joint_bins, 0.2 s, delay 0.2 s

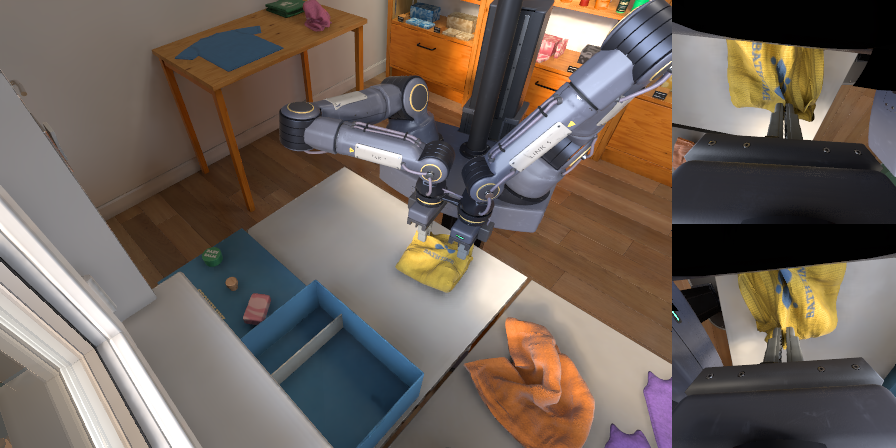R joints 13 74 71 117 -81 87 13, 329 2 72, 0 -1 -100, 100 -7 0, 6. L joints -14 31 8 126 -40 38 -38, 337 105 73, 0 0 -100, -100 7 0, 2. Torso joints 505. Base. Camera 977 216 814, -55 -41 -72, -54 84 -6

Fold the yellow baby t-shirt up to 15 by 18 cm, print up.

131 127 128 118 128 127 116 9 131 133 129 115 131 135 120 4 128 128 128 128
